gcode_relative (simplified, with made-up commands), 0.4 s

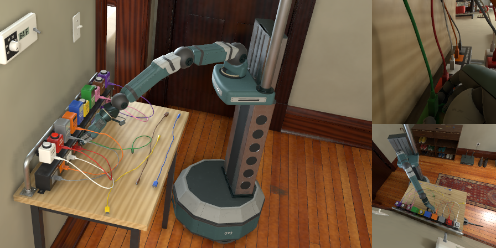R 816 361 30, 66 -24 -71, 33 94 -1, 13, tips 17 27 106, 17 67 108, 6 43 73. Base. Camera 769 1991 1216, -20 -81 -55, -98 17 11

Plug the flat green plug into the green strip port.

G91 G1 X-20.5 Y10.7 Z-0.1 A0.1 B0.0 C1.2 S12.2
M100 (thumb) 0.4 1.2 0.6
